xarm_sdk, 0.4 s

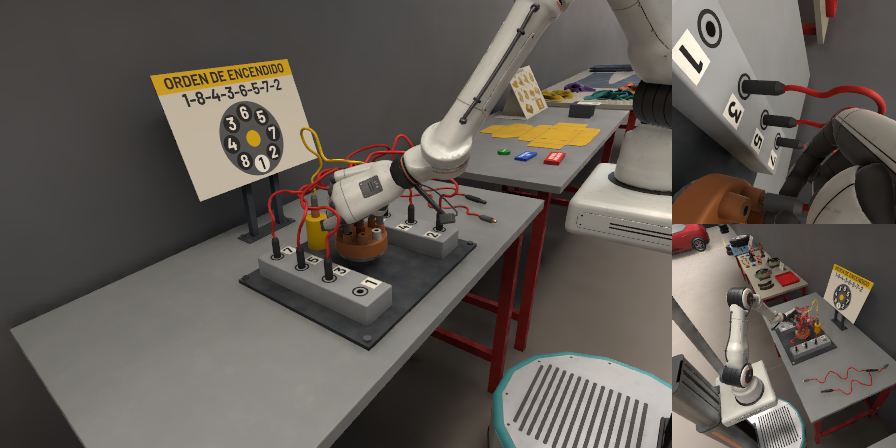R 577 436 944, 69 -34 -64, 42 90 -3, 0, tips 21 51 152, 26 81 157, 9 64 89, -14 62 79, -31 60 72. Base. Camera 40 1052 1328, 61 -67 -43, -76 -65 -7
arm.set_servo_cartesian([577.3, 435.7, 944.3, -177.7, 50.2, 156.6])
arm.set_gripper_position(0)
arm.move_thumb(21.2, 51.4, 152.3)
arm.move_index(25.6, 81.4, 156.8)
arm.move_middle(9.3, 64.0, 89.1)
arm.move_ring(-14.3, 61.7, 78.7)
arm.move_little(-31.4, 59.5, 71.8)
base.move(0.0, 0.0, 0.0)

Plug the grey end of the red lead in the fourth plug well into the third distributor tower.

arm.set_servo_cartesian([576.3, 430.7, 928.5, -177.1, 50.2, 157.1])
arm.move_thumb(27.9, 78.2, 138.6)
arm.move_index(31.5, 53.4, 138.0)
arm.move_middle(9.3, 64.0, 89.2)
arm.move_ring(-14.5, 61.8, 78.3)
arm.move_little(-30.7, 59.4, 72.2)
base.move(-0.1, 0.0, 0.0)
